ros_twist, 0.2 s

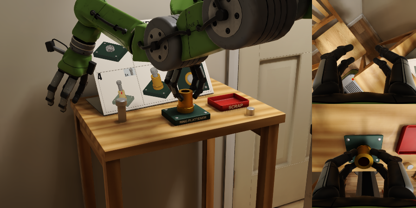R 530 -1 76, 0 0 -100, -5 -100 0, 28, tips 18 -22 146, 18 22 147, -18 23 146, -18 -23 146. L 553 358 116, 28 32 -91, 75 -66 0, 50, tips 18 33 147, 18 -33 147, -18 -33 147, -18 33 147. Base. Camera -423 559 448, 85 -41 -34, -44 -90 -3

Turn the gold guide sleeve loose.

right_twist: {linear: {x: 0.000, y: 0.005, z: 0.000}, angular: {x: 0.01, y: -0.04, z: 1.82}}
right_gripper: {position: 0.024}
right_thumb: {thumb_x: 0.000, thumb_y: -0.016, thumb_z: 0.001}
right_index: {index_x: 0.000, index_y: -0.005, index_z: 0.000}
right_middle: {middle_x: 0.000, middle_y: 0.017, middle_z: 0.000}
right_ring: {ring_x: 0.000, ring_y: -0.007, ring_z: 0.000}
left_twist: {linear: {x: 0.000, y: 0.000, z: 0.000}, angular: {x: 0.00, y: 0.00, z: 0.00}}
left_gripper: {position: 0.050}
left_thumb: {thumb_x: 0.000, thumb_y: 0.000, thumb_z: 0.000}
left_index: {index_x: 0.000, index_y: 0.000, index_z: 0.000}
left_middle: {middle_x: 0.000, middle_y: 0.000, middle_z: 0.000}
left_ring: {ring_x: 0.000, ring_y: 0.000, ring_z: 0.000}
cmd_vel: {linear: {x: 0.000, y: 0.000}, angular: {z: 0.00}}
